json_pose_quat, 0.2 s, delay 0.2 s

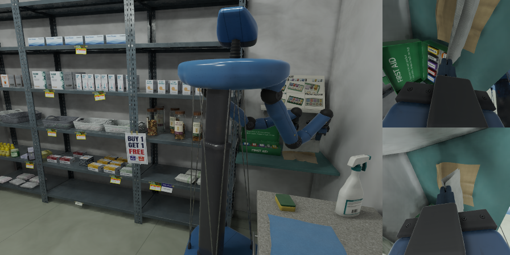R 632 -366 178, 44 21 -87, -78 -39 -49, 2. L 545 -188 178, 42 27 -87, -78 -39 -49, 2. Base. Camera -1097 -694 594, 72 66 -23, 68 -74 2
{"right": {"position": [0.632, -0.366, 0.178], "rotation": [0.213, -0.821, 0.511, -0.138], "gripper": 0.002}, "left": {"position": [0.545, -0.188, 0.178], "rotation": [0.232, -0.825, 0.503, -0.110], "gripper": 0.002}, "base": [0.000, 0.000, 0.000]}

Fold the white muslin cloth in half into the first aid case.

{"right": {"position": [0.649, -0.339, 0.185], "rotation": [0.253, -0.810, 0.505, -0.158], "gripper": 0.001}, "left": {"position": [0.562, -0.161, 0.185], "rotation": [0.267, -0.816, 0.496, -0.133], "gripper": 0.004}}
